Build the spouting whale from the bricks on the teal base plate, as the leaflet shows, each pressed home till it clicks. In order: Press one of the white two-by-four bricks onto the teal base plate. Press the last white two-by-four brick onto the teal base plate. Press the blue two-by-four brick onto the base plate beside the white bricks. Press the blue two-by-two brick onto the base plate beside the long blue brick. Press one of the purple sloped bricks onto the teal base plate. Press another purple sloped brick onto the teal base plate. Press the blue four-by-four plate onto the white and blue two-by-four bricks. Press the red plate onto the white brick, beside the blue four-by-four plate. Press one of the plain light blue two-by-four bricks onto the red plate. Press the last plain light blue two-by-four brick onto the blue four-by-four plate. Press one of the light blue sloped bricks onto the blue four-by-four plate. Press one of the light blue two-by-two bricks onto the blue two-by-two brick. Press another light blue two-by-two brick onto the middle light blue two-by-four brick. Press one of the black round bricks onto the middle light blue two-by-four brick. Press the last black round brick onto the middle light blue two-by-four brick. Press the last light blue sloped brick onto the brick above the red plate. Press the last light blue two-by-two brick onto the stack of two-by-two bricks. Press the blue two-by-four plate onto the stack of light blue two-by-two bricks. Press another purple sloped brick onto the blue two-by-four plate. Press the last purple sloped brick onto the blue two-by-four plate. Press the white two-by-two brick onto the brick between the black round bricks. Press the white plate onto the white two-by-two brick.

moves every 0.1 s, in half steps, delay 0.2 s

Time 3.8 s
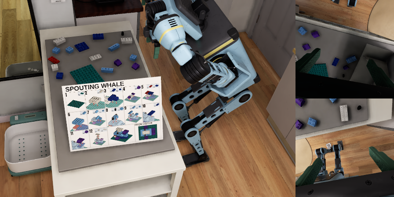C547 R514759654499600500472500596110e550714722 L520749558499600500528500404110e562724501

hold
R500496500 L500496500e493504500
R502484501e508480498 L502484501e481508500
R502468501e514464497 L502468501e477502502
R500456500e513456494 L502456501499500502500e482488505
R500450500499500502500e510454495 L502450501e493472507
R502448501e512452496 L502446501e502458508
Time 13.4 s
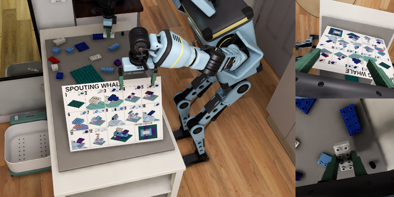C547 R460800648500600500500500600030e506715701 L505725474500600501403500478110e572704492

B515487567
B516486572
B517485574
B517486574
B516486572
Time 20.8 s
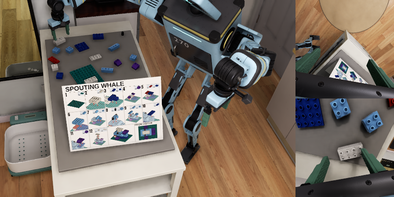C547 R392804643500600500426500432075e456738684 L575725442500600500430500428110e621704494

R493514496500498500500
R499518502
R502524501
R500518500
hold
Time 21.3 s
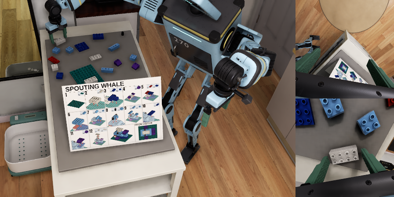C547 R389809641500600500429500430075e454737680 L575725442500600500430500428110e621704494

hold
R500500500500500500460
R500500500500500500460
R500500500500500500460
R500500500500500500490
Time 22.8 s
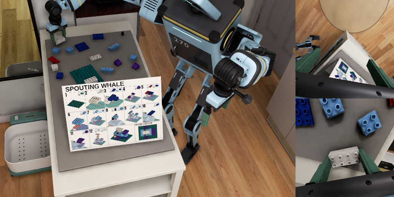C547 R389807641500600500429500430062e454737680 L575726442500600500430500428110e621704494

R553460425500506500500
R560480418500506500500
R563494414500506500500
R563498410498506499500
R565498411498506499500
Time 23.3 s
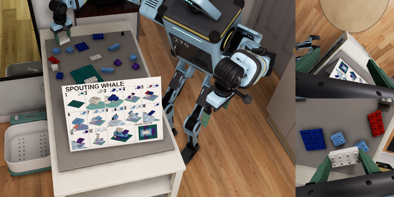C547 R401797624499600500425500434062e454734680 L575726442500600500430500428110e621704494

R564498413500506500500
R563498414500506500500
R562498411498506499500e489478443
R562498411498506499500e491478440
R564500413500506500500e493478434
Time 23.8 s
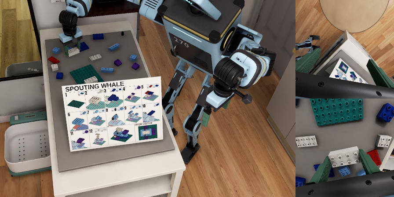C547 R418796600499600500422500438062e452726669 L575725442500600500430500428110e621704494

R562500411500506500500
R564502413498504499500
R555506422498506499500
R548512433500506500500
R531524456500504500500
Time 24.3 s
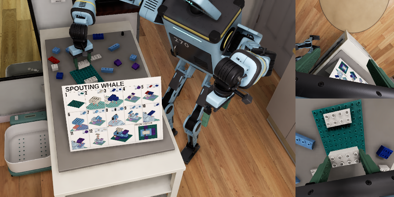C547 R436797574500600500418500443062e450719647 L575726442500600500430500428110e621704494

R517528478497504501500
R504520493
hold
R499500502
hold
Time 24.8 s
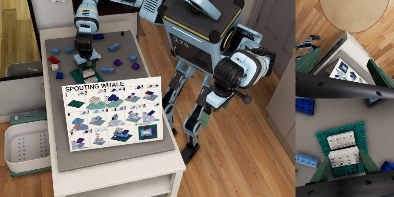C547 R441802568500600500416500445062e450720640 L575725442500600500430500428110e621704494

R500502500
R499508502
R498514503
R498522503
R499526502
R502524501
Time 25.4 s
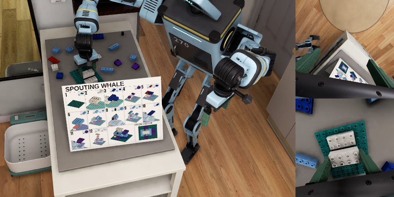C547 R441803568500600500416500445062e450721640 L575725442500600500430500428110e621704494

R504518498
R504512498
R500508500
R498506499
R495504497
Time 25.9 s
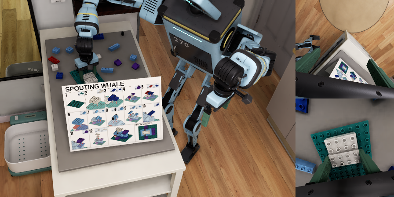C547 R441809568500600500416500445062e449723639 L575725442500600500430500428110e621704494

R497516498
R499528502
R501528503
hold
R501524503
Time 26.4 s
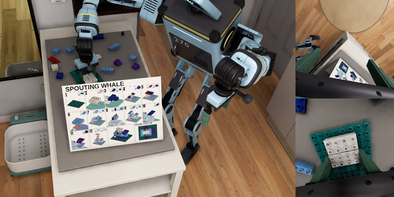C547 R441810568500600499416499445062e449723638 L575725443500600500430500428110e621704494

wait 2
R501530503
R501534503
hold
R501534503502500501500
hold
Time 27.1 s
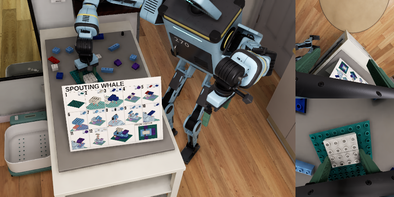C547 R441810568500600500416500445062e449723637 L575725443500600500430500428110e621704494

hold
R501518503
R501506503500500500510
R501502503
R500498500
hold
